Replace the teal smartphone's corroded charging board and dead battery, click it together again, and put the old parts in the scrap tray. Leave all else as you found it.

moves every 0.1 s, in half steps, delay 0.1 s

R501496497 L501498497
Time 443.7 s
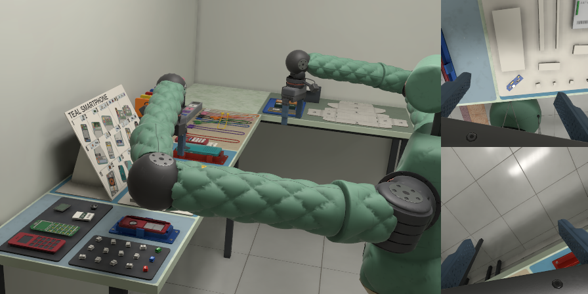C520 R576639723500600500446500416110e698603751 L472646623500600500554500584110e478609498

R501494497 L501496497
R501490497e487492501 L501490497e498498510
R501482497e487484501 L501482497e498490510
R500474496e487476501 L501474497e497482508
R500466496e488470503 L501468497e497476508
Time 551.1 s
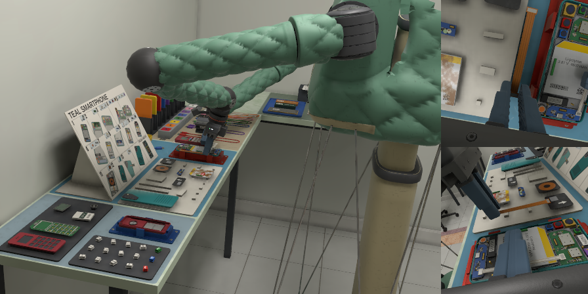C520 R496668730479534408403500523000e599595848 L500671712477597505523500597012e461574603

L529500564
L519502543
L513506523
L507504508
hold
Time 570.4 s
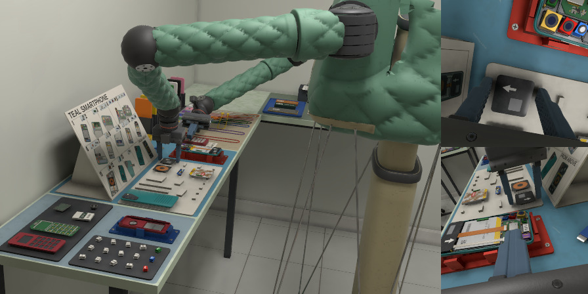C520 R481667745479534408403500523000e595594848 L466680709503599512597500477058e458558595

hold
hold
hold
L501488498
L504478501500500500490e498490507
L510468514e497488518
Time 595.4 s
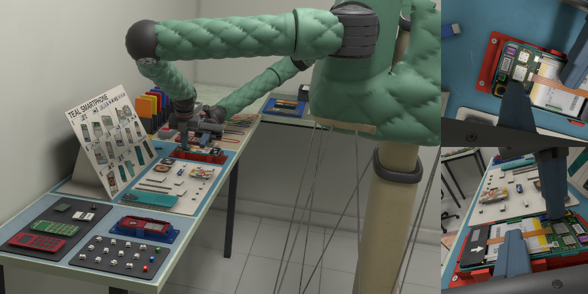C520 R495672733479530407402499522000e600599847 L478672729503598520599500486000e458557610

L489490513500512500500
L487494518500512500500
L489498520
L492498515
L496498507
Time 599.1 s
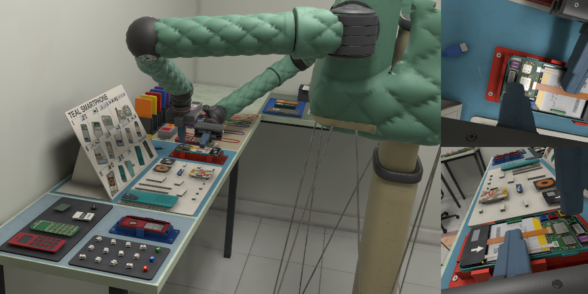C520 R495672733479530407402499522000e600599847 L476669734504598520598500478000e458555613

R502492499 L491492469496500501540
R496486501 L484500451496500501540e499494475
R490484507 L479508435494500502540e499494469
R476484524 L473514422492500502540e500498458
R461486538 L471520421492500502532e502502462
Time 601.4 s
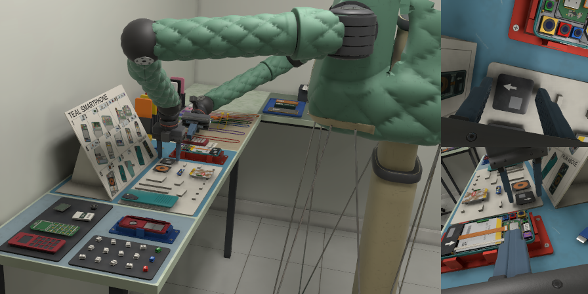C520 R481668745479534408402499522000e595595847 L465678709502599512597500477058e458554597

L503502497
L501500498
hold
L502498499500500500482
hold
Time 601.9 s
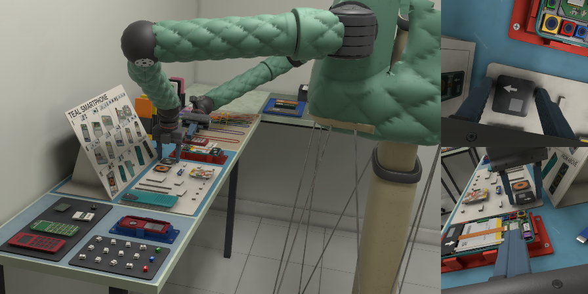C520 R481668745479534408402499522000e595595848 L465680709502599512597500477058e458555597

hold
hold
hold
hold
hold
L501498498500500500490
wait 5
L501490498
L504480499
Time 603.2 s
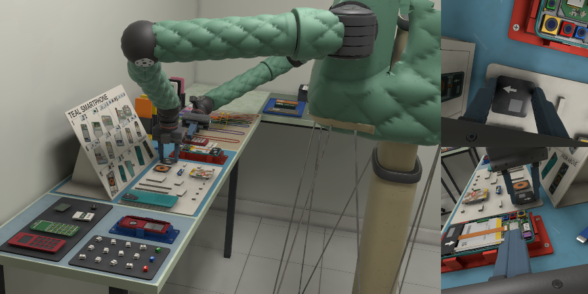C520 R481668745479534408402499522000e595595847 L466680709503599512597500477047e458555597

L510468512e497484520
L519462530
L529466556
L539474576
L543484583e501514583
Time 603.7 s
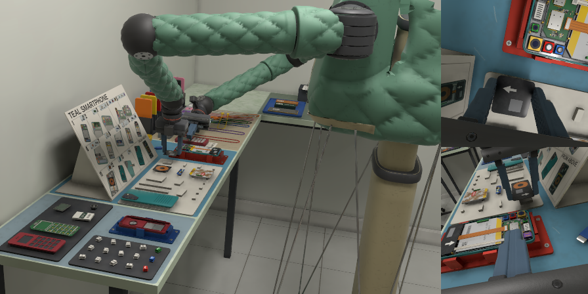C520 R481668745479534408402499522000e595595847 L469673716502599512597500477047e457551603

L542490581e504516586
L537496570e506516577
L531500556502500499500
L521502536
L512504521
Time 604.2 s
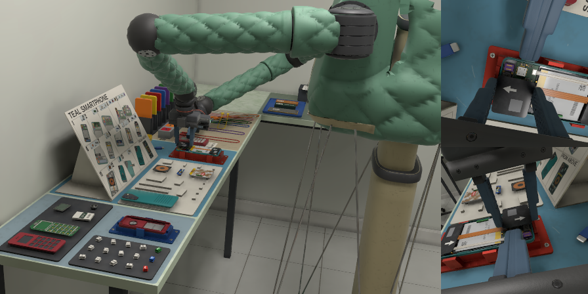C520 R481668746479534408402499522000e595595847 L478672736503599511597500477047e458553621

L506502507
hold
hold
hold
hold
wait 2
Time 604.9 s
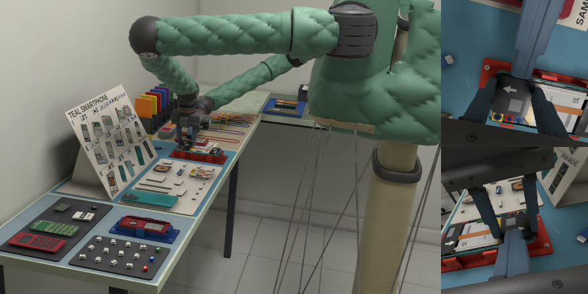C520 R481668745479534408402499522000e595595847 L480672739503599512597500477047e458555624

R501498487 L503500497499500498500
R497500476e476508490 L503502495
R492504459 L501504496
R489506449 L499502498
R493508454 L501502498
R497510476
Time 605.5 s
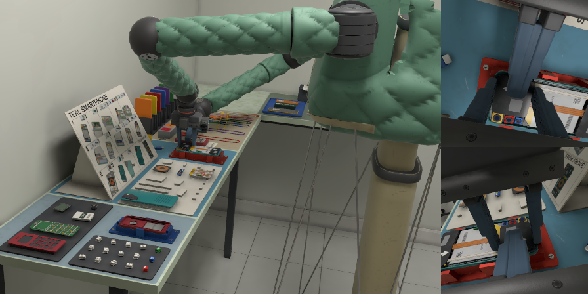C520 R480669738480534408402500522000e591597845 L480674739504599512597499477047e459556624

R502510491
R503510497
R504514499
R506520498
R506524500 L501500498
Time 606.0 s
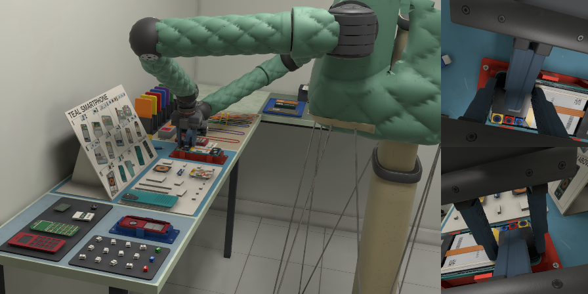C520 R479671735479533408402499522000e590600844 L480674739504599512597499477047e459556624

R506526500
R506528500
L501500498498500501510
L501500498498500501507
hold
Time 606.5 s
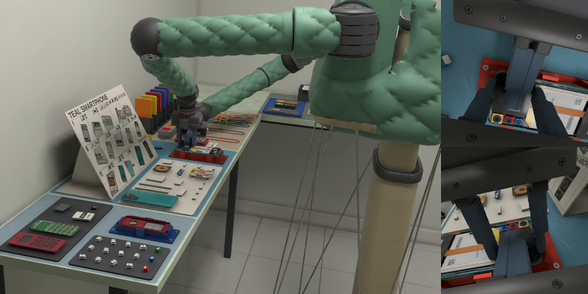C520 R479671735479530407402499522000e590602843 L480674739503599511597499477047e459556624

R506524500
hold
hold
hold
L499488498
L499478498
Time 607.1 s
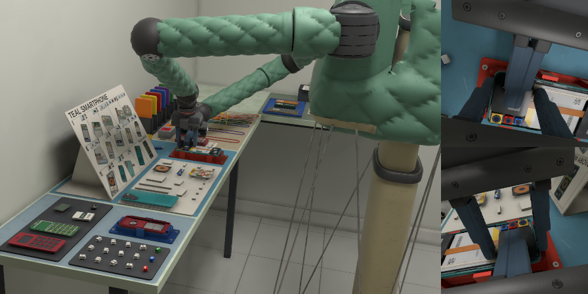C520 R479671736479530407402499522000e590602843 L480673738504599511597499477054e459556624

R505514496 L499470496501496502500
R503504497 L497468490500492500510
R501496496 L494472481500486500500e497482490
R503490497 L492480471500478500500e497488484
R508486498 L488490464498470501500
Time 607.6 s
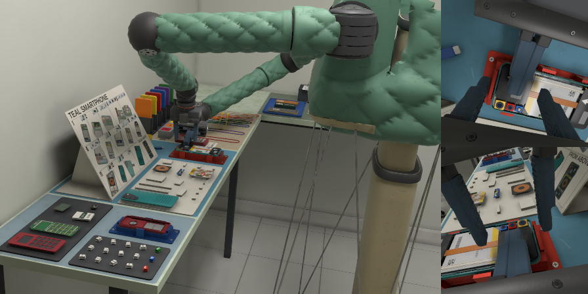C520 R479671735479533408402500522000e590600844 L478668735502599511599499487064e458551620

R516486504 L486496460498466501500
R529490508 L483500457496462501500
R544490514e524486512 L483502457496462501500
R556492521e534480517 L483504457498462499500
R563492523 L481504457498462499500
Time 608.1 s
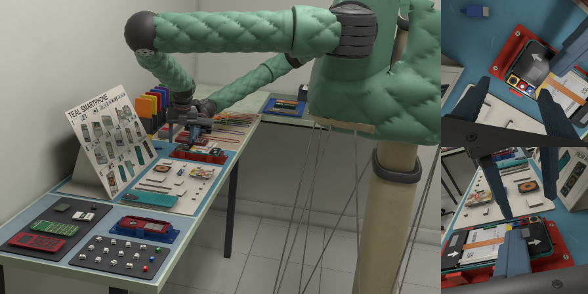C520 R486669738479534408402499522000e595597847 L474668726499600509599500517064e457551613

R560494520 L481504457498464499500e500504477
R551494517 L481502456498464501500e500502479
R534496511 L481502457498462499500
R521496507 L481502457498462499500
L481504457498464499500
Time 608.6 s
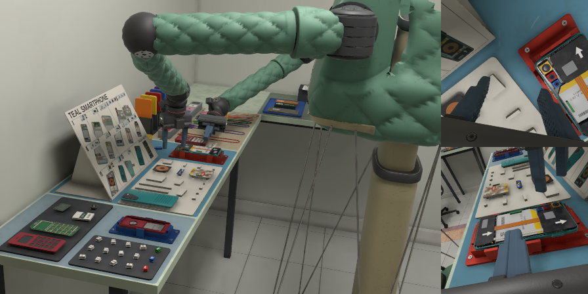C520 R498668743479534408402499522000e606591851 L469669715498600506587499549064e457551604

R504498499 L481504456498462499500
L481502457498462499500
L481502457498462499500e503508474
L484502459498464499500e503504474
L484502459498464499500e503508476
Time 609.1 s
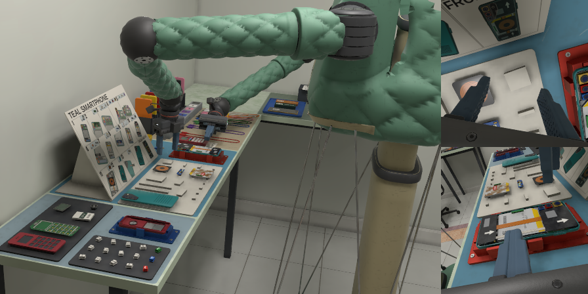C520 R499667743479534408402499522000e607590851 L463670704498600502563500578064e458552592

L481502457498462499500e505516474
L481504457499462496500e506516469
L481504457499464496500e506512469
L484508459499466498500e505514476
L486512465499470498500
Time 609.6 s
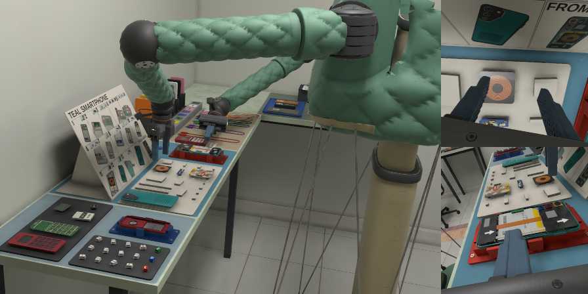C520 R499668743479534408402499522000e607590851 L458672694499600501537500593064e459554584

L490518472499476498500
L495518483500486500500
L497518490500492500500
L501510496
hold
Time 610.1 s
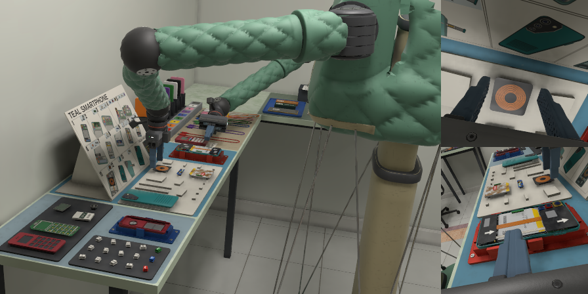C520 R499668743479534408402499522000e607590851 L456677690501600500521500598064e461558580

L501498498
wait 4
R501496498
hold
hold
hold
L501504498
L501510498
L501512498
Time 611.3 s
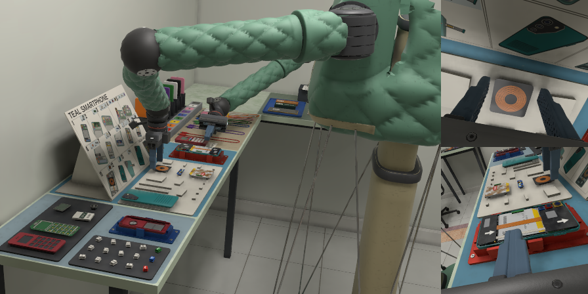C520 R499667743479534408402499522000e607590851 L456677689500600500522500598064e461558580

L501510498
hold
L503502497
hold
L501498498500500500482
